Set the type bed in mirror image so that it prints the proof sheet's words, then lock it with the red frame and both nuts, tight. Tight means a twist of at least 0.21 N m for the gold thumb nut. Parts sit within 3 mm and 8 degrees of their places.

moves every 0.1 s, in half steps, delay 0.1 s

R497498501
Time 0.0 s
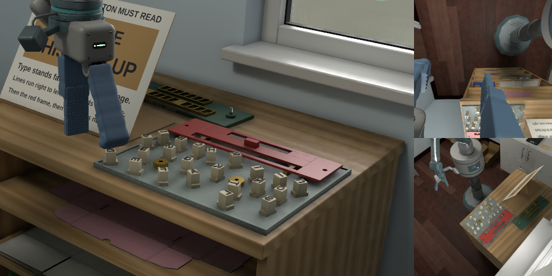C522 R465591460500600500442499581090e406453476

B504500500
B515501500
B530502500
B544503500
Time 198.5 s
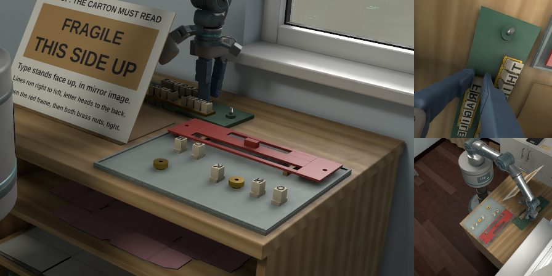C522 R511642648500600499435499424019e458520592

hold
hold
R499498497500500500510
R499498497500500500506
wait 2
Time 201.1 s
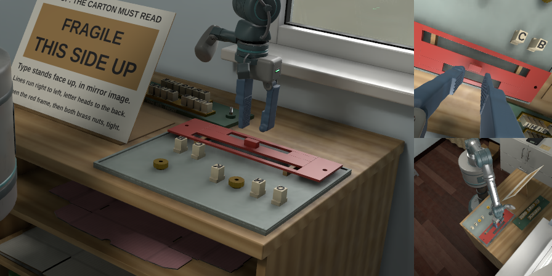C522 R531635581500600501419500559037e475497556

R497500497
hold
hold
hold
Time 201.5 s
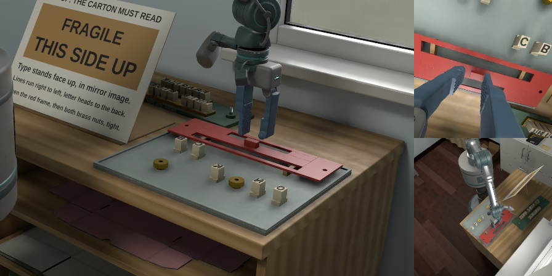C522 R531635580500600500420500560037e475497556

hold
R497498501
R497498503
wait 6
R497502503500502500500
R496510505
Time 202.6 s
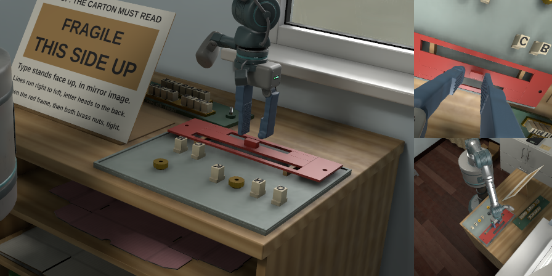C522 R531636581500600500420500560037e475497557

R497524503
R500532500
R501528498
R501516498
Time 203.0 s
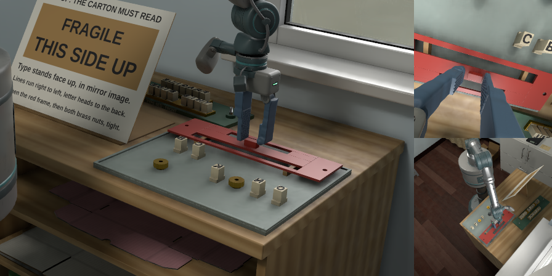C522 R531641581500600500420500560037e477502558

R498506499
hold
hold
R496500498
R496496498
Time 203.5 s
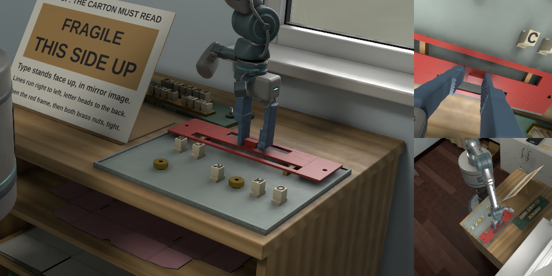C522 R532642581500600500420500560037e477502558

hold
hold
R496498498
R496498498500500500485
hold
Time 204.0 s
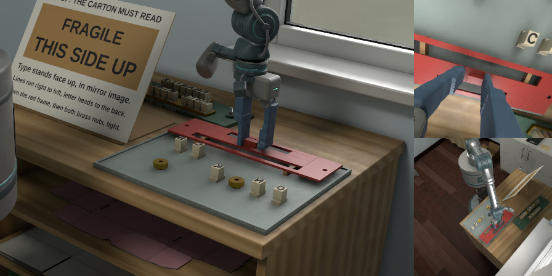C522 R531642581500600500420500560037e477502557

hold
hold
hold
hold
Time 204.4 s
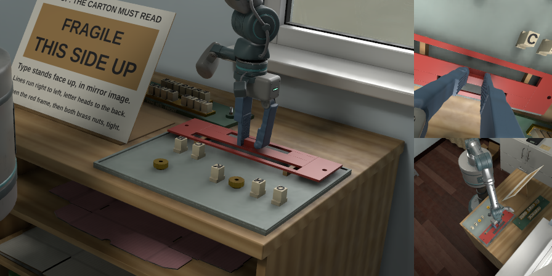C522 R531642581500600500420500560029e477502557

R497486501500500500492
R497474501
R498456499
R497448503
R494442524500502500500
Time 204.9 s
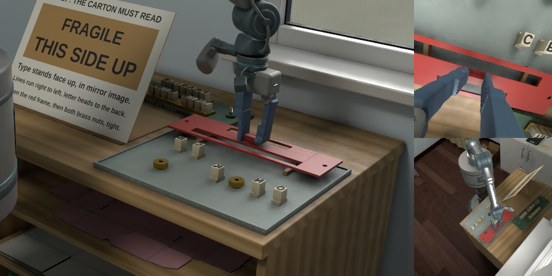C522 R531637581499600500420499560029e475497556

R487448549
R478464584500502500500
R471482610501502498500
R462492625501504498500
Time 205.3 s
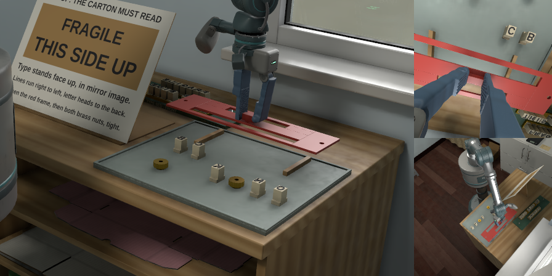C522 R529629593499600500421499562029e470495564

R459494626
R453494624500502500500
R449494619
R441496616501502498500
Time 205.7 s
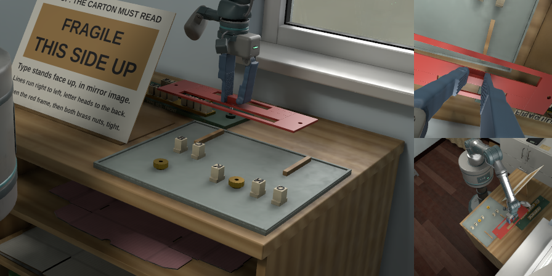C522 R521628618499600499423500564029e463500577

R434496613503502499500
R428494608
R421496603
R416500596
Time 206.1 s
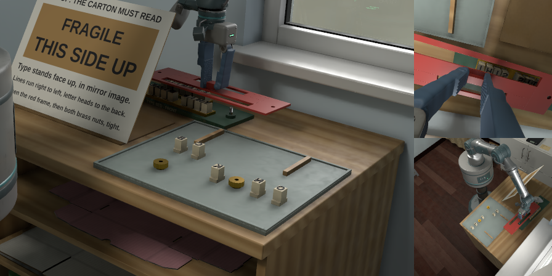C522 R506629643499600500424500565029e455503589

R416504590502502501500
R429514571
R448522549
R472518523
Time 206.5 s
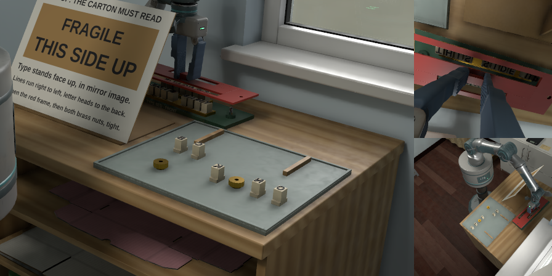C522 R491632659499600500424499565029e447508598

R491508505501500498500
R502498496
R500498496
hold
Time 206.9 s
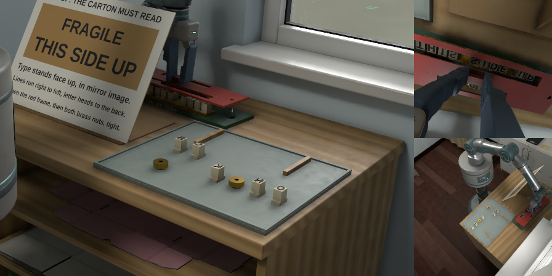C522 R490634660500600500424500565029e446510599

hold
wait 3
R500494496
R501494494
hold
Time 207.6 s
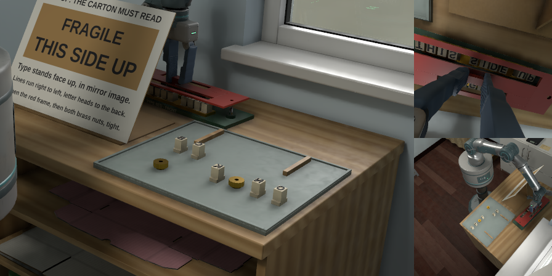C522 R490634660500600500424500565029e446510598

hold
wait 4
R499496493502500501500
R500502491
R499510493
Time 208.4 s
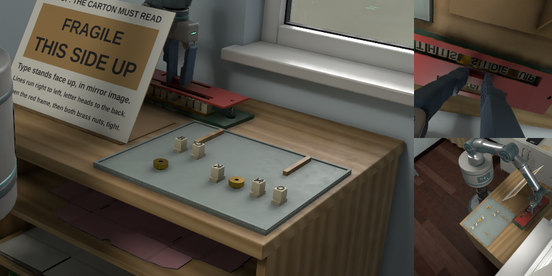C522 R490635659499600501424499565029e447509598

R500516496
R499516497500500500500
R499510497
R499502497
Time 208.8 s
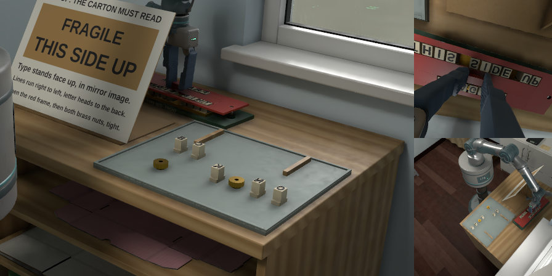C522 R490639659499600501424499565029e447512599

hold
R500494496
hold
hold
hold
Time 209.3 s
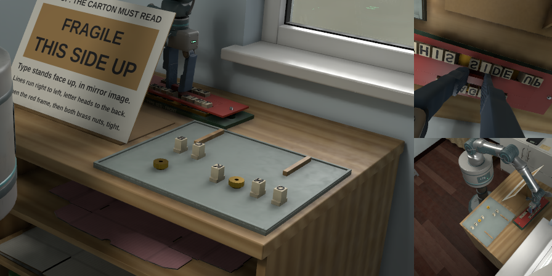C522 R490639659499600501424499565029e447512599

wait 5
R499496497
R499498497
R499504497
R499508497
R499508497
R499508497
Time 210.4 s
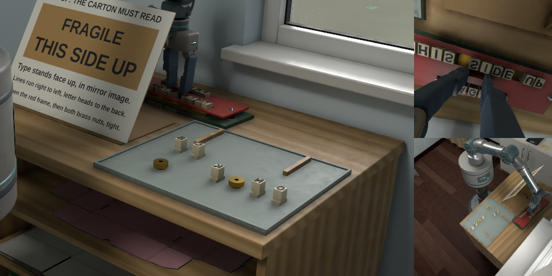C522 R490640659499600500424499565029e448514599

hold
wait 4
R497500497502500501510
R497500497502500501505
hold
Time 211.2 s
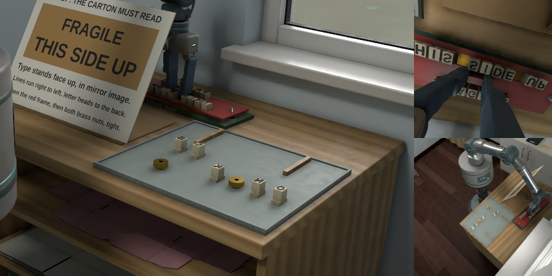C522 R490641659499600501424499565032e448514599

hold
R499496497
R497486497
R498474499
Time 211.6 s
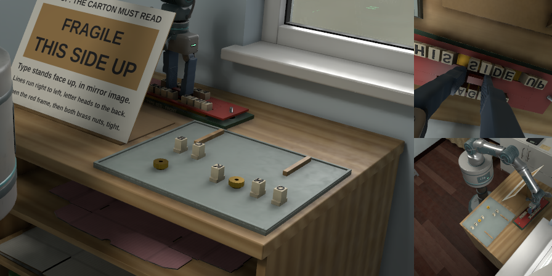C522 R490641659499600501424499565034e448514599

R498462499
R506460487
R519462471
R542470446
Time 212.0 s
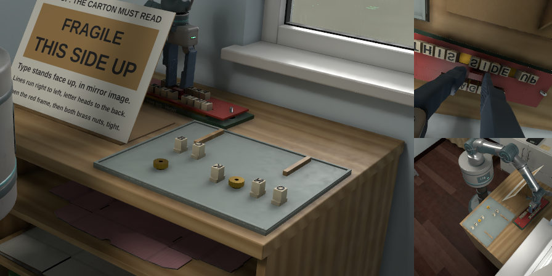C522 R492634657499600501424499565034e448508597

R564482421
R582492401499498502500
R588496391
R586498385500494500500
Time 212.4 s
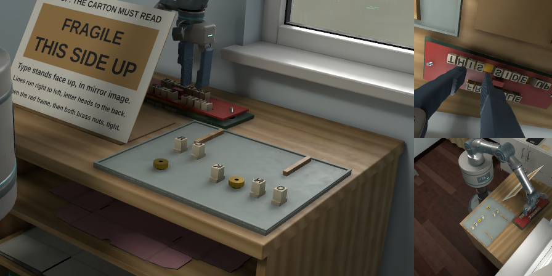C522 R506632639498600501424498564034e457504587

R581496383498490499500
R575496380498486499500
R571496376498480499500
R562498372499474497503
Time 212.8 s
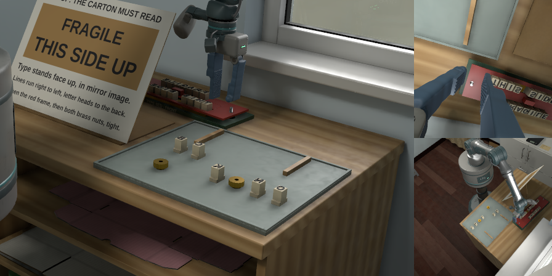C522 R520632619498600501419498558034e466501574

R551498367499466497500
R535498362498458499500
R522498359498450499500
R508498359498442499500
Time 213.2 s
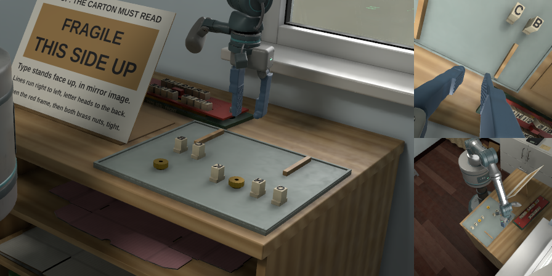C522 R530632588499600501405498531037e473496560

R495496360498436499500
R483498361498430499500
R475498360498426499500
R469500363498424499500
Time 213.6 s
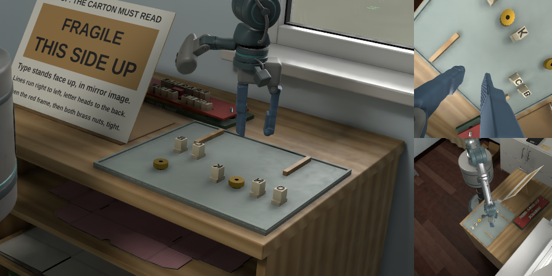C522 R528632560499600501401500484037e475489544

R466504366496426500500
R469512388496436500500
R476524417497452501500
R486528452498472499500
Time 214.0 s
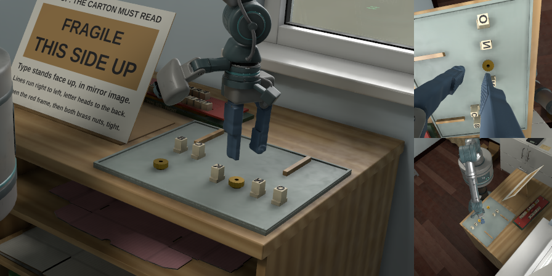C522 R522634537499600501418500443037e476487531

R494524480498488499500
R495514496
R497506501
R497502501
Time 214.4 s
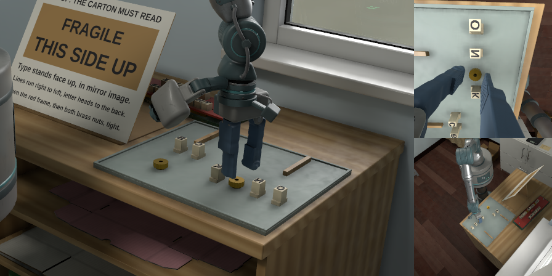C522 R522639535500600500421500438037e478489530

hold
hold
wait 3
R496496505
hold
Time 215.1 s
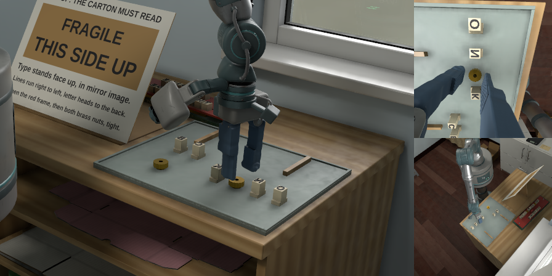C522 R522639535500600500421500439037e478489530

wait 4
R497498501
hold
hold
R498502499
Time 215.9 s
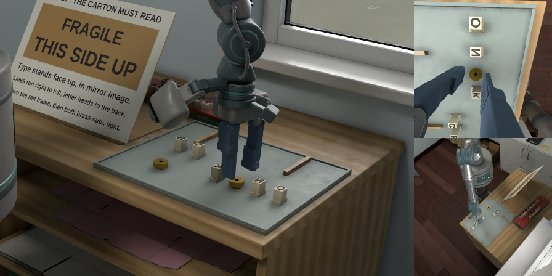C522 R522639535500600500421500439037e478489530

R498510499
R498522499
R499530502
R499528502
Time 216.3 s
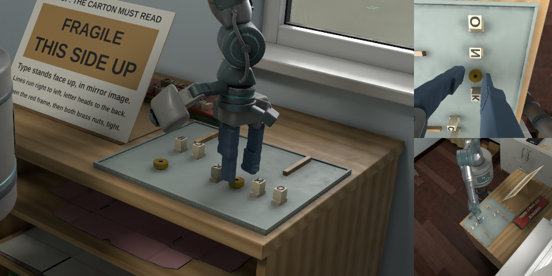C522 R522643535499600500421499439037e480493531

R499518502
hold
hold
R497502501500500500484
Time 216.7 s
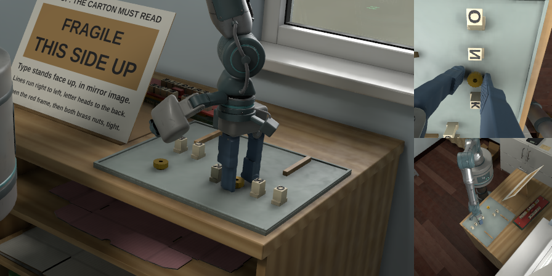C522 R522645535500600500421500439037e481495531

hold
hold
hold
hold
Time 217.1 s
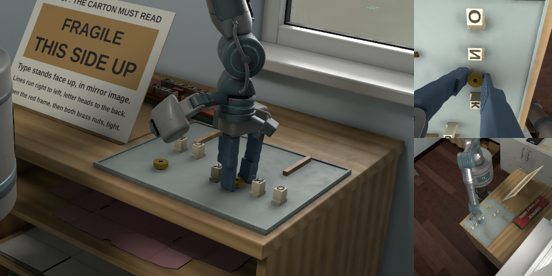C522 R522645536499600500421499439029e481495531

R497502501500500500492
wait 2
R497490501
R497474501
R497456501
R497446503
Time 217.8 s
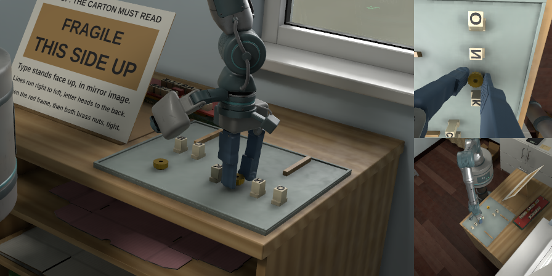C522 R522640536499600500421500439029e479491531

R502446516500504500500
R510452537500512500500
R518468572498522499500
R525484601500530500500
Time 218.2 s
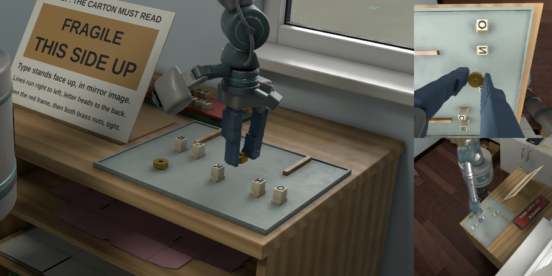C522 R525632545499600499415499447029e475486535

R529494620500534500500
R531496626503534499500
R531496626501534498500
R531496626503532499500
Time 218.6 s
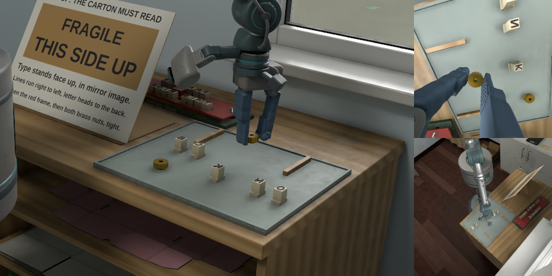C522 R532632570499600499405499470029e475492549

R528496629503528499500
R523496629503526499500
R515496629501522498500
R503496631501516498500
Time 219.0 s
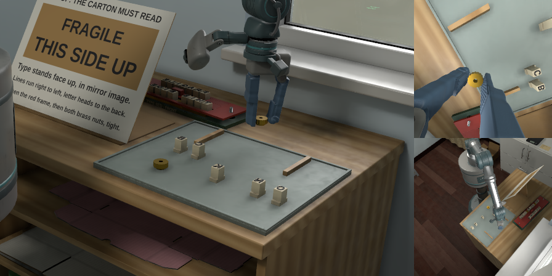C522 R536632593498600499401498485029e474502562

R484498629503510497500
R465498622503508497500
R444500611
R431504596
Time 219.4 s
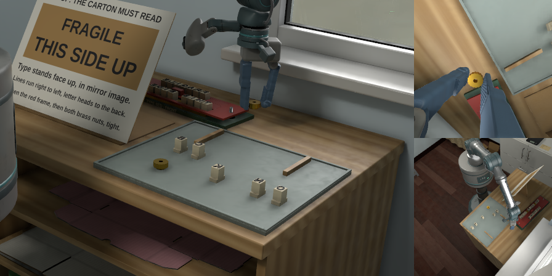C522 R529632620500600499400500491029e469508575

R439512569
R457518542
R479518517
R493512506
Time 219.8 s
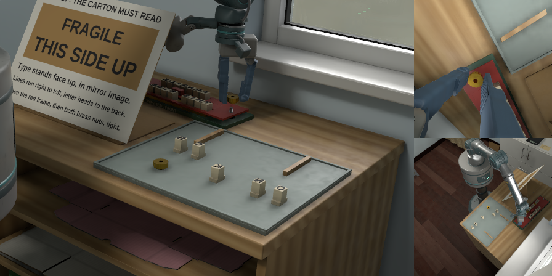C522 R522636628500600500400500491029e465510582

R499504497
R499502497
hold
hold
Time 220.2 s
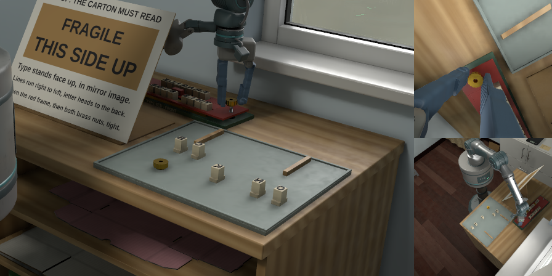C522 R522637628500600500400500491029e465511582

hold
hold
hold
R500496496
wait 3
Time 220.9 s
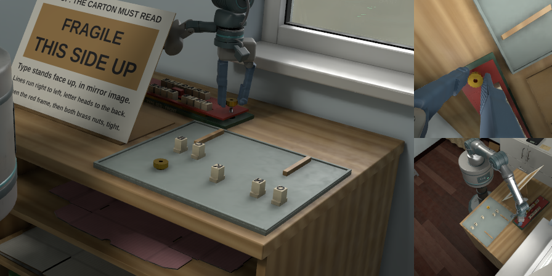C522 R522637628500600500400500491029e465510581

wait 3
R498500499
R499504502
R499510502
R498514499
R497512497
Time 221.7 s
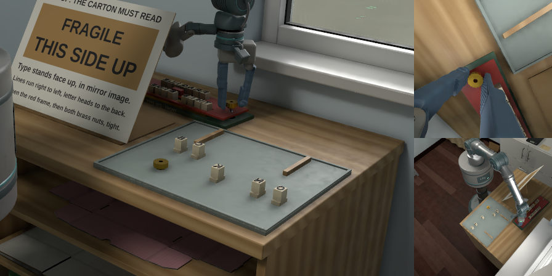C522 R522639628499600500400499491029e466513582

R499506497
R497502497
hold
hold
R497500501500528500490
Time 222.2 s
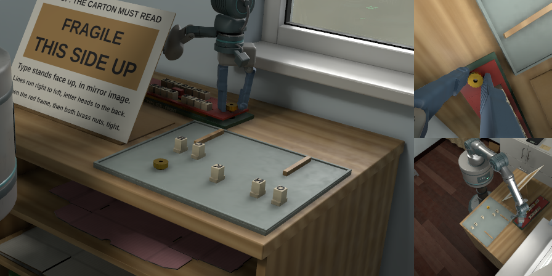C522 R522640628500600500400500491029e466513582

R498498505500558500500
R499498508500584500500
R500498509503596499500
R503498508503602499500
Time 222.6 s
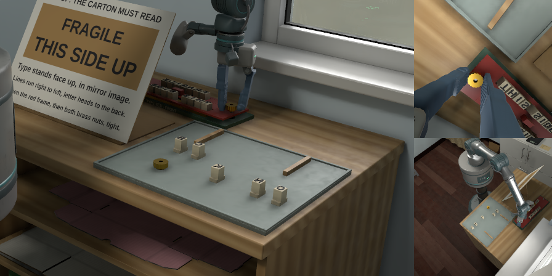C522 R522640630499600500409499541029e466515583

R506498507503602499500
R506498505501604498500
R509498504501604498500
R510496502501604498500
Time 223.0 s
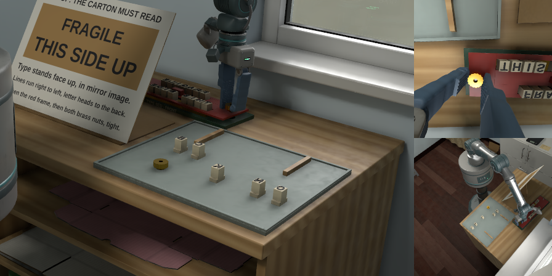C522 R525640632499600500467500595029e466517583

R509496500501600498500
R510496498501590498500
R506498496501576498510
R504498495501546498507
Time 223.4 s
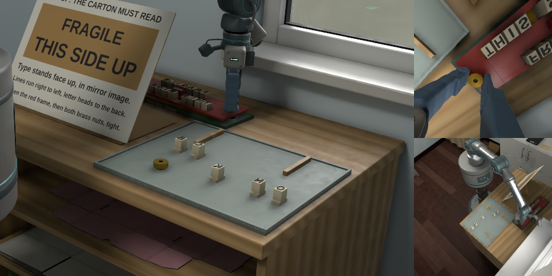C522 R526640633500600500521500598030e467518583

hold
hold
R500496496500494500500
R495496498500470500500
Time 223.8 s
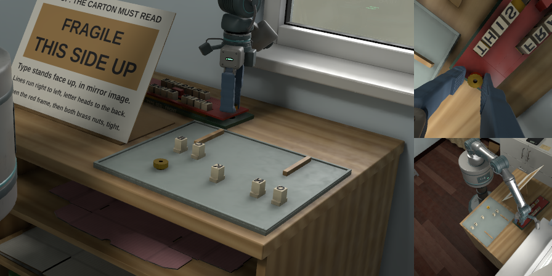C522 R527640633500600501527499596036e467519583

R491496500500440500500
R485496500500412500500
R484498497500396500500
R484498493500390500500
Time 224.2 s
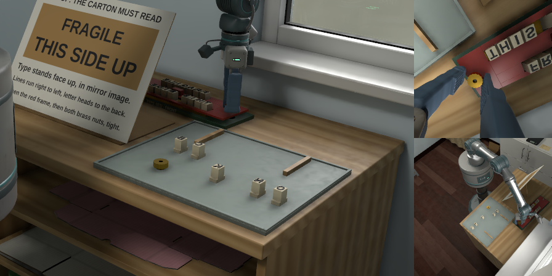C522 R525640633500600501475499597036e466517583

R484498491500390500500
R486496487500390500500
R489496486500390500500
R492496483497390501500
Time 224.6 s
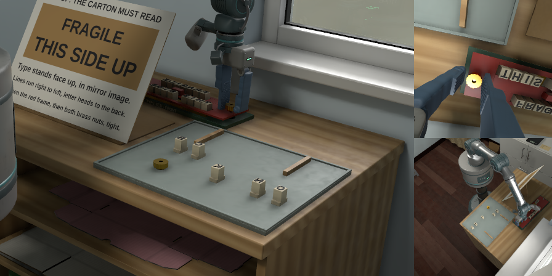C522 R522640631500600501414500552036e465514583

R495498482497390501500
R499498482499390502500
R501498483500394500500
R505498485500404500500
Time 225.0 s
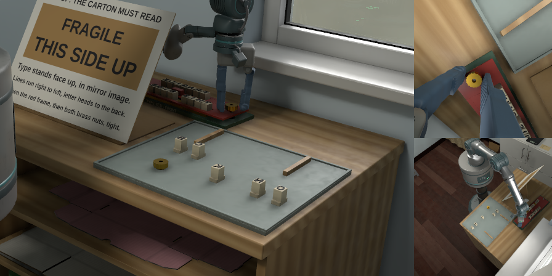C522 R522640627500600500405500470036e466513582

R507498490498420499483
R505496494498452499500
hold
R498496499500498500500
